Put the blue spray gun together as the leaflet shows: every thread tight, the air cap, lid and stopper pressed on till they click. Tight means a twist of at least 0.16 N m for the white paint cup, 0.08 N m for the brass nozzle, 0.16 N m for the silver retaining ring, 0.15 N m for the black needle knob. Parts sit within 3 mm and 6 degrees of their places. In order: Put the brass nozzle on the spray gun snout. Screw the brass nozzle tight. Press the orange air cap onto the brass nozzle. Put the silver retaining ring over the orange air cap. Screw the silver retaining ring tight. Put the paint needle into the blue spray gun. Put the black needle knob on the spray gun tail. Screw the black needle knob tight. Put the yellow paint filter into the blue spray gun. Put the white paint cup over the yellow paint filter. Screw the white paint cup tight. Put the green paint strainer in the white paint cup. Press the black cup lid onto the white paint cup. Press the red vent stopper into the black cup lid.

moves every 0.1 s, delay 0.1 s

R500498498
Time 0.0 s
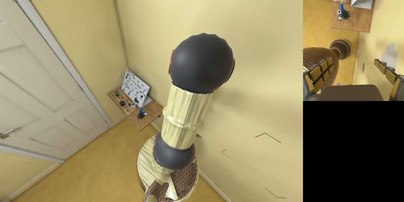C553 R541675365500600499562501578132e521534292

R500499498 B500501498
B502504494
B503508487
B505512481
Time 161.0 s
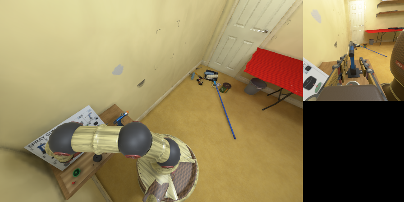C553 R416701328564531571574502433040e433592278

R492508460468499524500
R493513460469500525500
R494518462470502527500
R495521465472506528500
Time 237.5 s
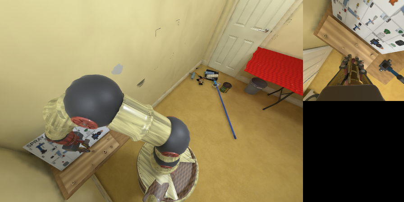C553 R397688294499600499507501600012e472547282

R531470547501511499500
R532471547501511499500
R532471547501511498500
R532471548501511498500
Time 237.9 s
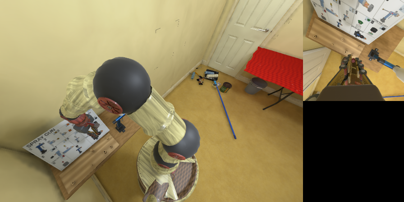C553 R410675314499600499523501597012e486541286

R532472549501512499500
R532473549501512499500
R532473549501512499500
R533475550501513499500
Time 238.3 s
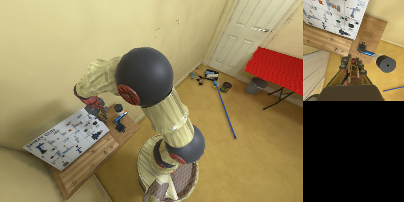C553 R423664334499600499539502592012e497537288

R533478550501513498500
R530484545501511498500
R524492536501509499500
R515499522501506499500
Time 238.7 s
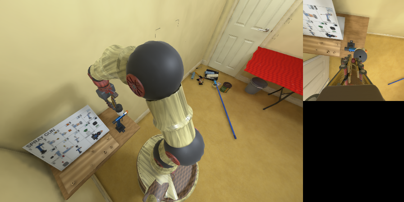C553 R435656354500600498555501584012e501536290

R508504510
R503505503
R501504500
R501502499
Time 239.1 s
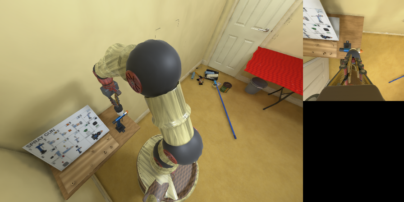C553 R438658358501600499558500582012e501536293

R501501500
R501501500
hold
hold
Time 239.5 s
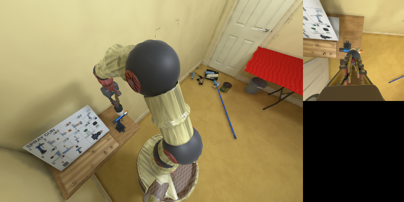C553 R438659358501600499558500582012e501537293

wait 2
R501500500501500500500
R501502499
R502504499
R502506499501500500500
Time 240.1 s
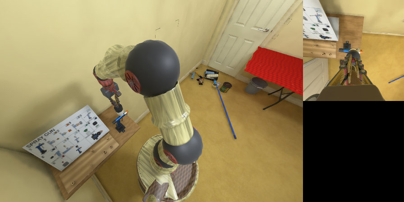C553 R438660358501600500558499581012e500537293

R501507500
R501506500
R501504500
R501502500
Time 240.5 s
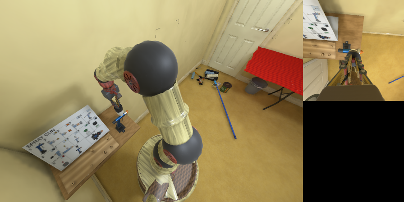C553 R438663358501600501558499581012e500537294

hold
hold
R501503500
R501505500
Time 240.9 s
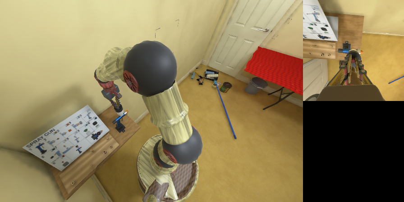C553 R438664358501600501558499581012e499538294

R502507500
R502509500
hold
hold
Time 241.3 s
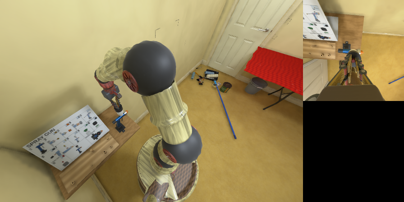C553 R437664359501600501558499581012e498538295

R501504500
R501501500
R502498500
R502496500
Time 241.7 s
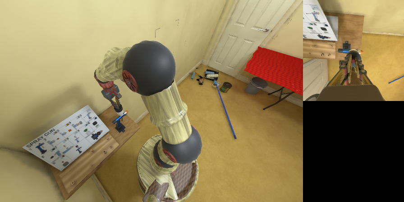C553 R438664358501600501558499581012e498538295

R502495500
hold
hold
R501495500500500500513
hold
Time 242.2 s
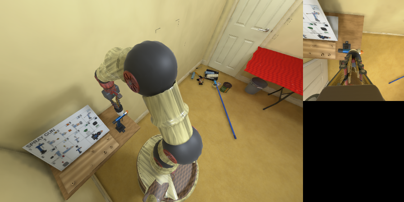C553 R438664358501600501558499581012e500537294

hold
hold
hold
hold
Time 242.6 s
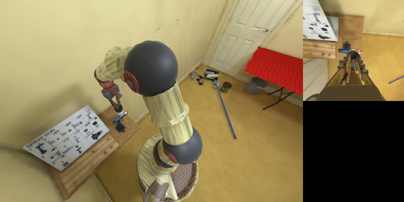C553 R438663358501600501558499581022e500537294

hold
hold
R502499499
hold
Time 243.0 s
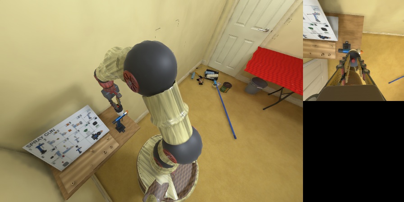C553 R438663358501600501558499581025e500537294

hold
hold
R501494500500500500535
R502488499
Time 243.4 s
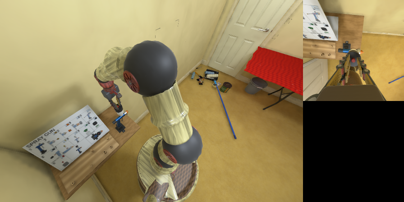C553 R438663358501600500558499581025e500537294

R506481496
R511477491
R519476484
R525478477
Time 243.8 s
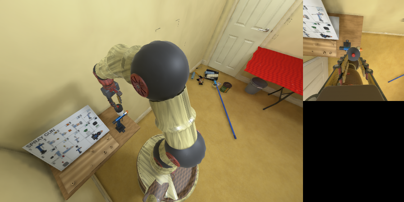C553 R441655355501600501558499582042e504536289

R528479475
R528482476
R522487481
R514492488
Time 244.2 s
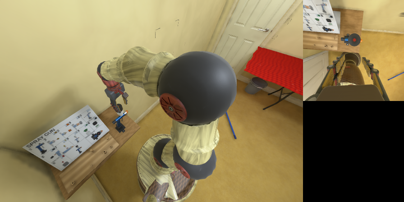C553 R452647345500600501558499582060e516533277

R507496495
hold
hold
hold
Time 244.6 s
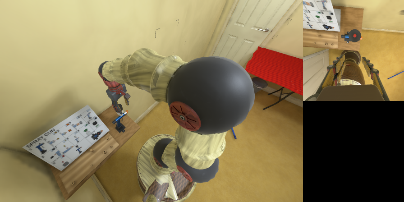C553 R454646343501600501558499582060e519533273

hold
hold
hold
R502499500
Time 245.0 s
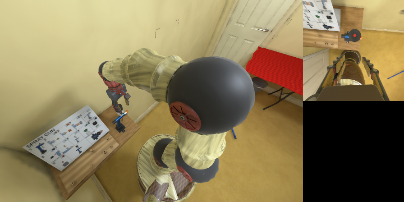C553 R454646343501600501558499582060e519533273

hold
hold
hold
hold
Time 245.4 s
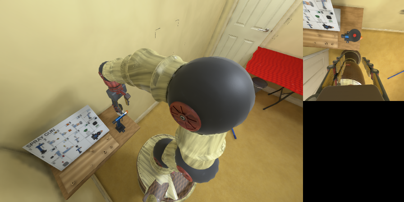C553 R455646343501600501558499582060e519533273

hold
hold
hold
hold
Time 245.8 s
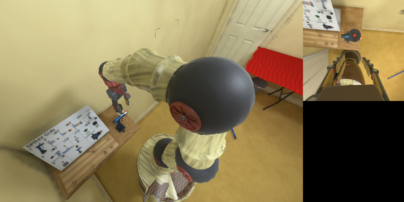C553 R455646343501600501558499581060e519533273

done
